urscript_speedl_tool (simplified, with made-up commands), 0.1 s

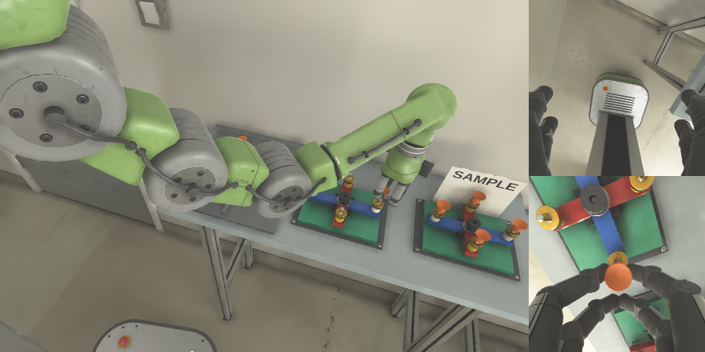R 291 610 494, -1 100 1, 63 0 78, 11, tips 19 -12 146, 18 15 146, -18 8 146, -18 -4 146. L -431 552 645, 0 100 0, 100 0 2, 126, tips 18 74 147, 18 -74 147, -18 -74 147, -18 74 147. Base. Camera 721, 0 74 67, 100 0 0

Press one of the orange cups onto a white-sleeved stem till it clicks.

right: speedl(in_tool([-0.003, -0.002, 0.007, 0.00, 0.00, 0.00]), a=5)
right: rq_move(255)
right: set_thumb([0.000, 0.000, 0.000])
right: set_index([0.000, 0.000, 0.000])
right: set_middle([0.000, 0.000, 0.000])
right: set_ring([0.000, 0.000, 0.000])
left: speedl(in_tool([0.000, 0.000, 0.000, 0.00, 0.00, 0.00]), a=5)
left: rq_move(0)
left: set_thumb([0.000, 0.000, 0.000])
left: set_index([0.000, 0.000, 0.000])
left: set_middle([0.000, 0.000, 0.000])
left: set_ring([0.000, 0.000, 0.000])
set_base([0.000, 0.000, 0.00])
